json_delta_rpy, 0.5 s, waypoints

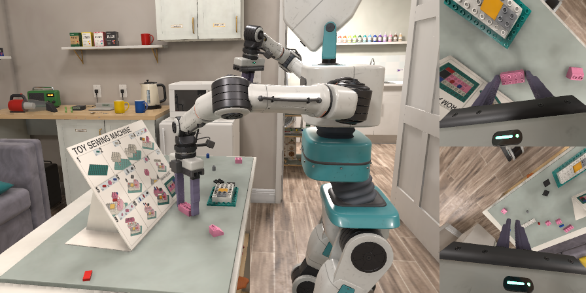R 353 -313 1141, 14 -14 -98, 68 73 0, 13. L 498 143 850, 0 0 -100, -71 71 0, 74. Base. Camera 244 1165 1303, 14 -96 -24, -99 -14 -2

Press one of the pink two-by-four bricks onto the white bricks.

{"left": {"position": {"x": -3.1, "y": -5.6, "z": 16.5}, "rotation": {"roll": 0.0, "pitch": 0.0, "yaw": 2.5}, "grip": 0.41}}
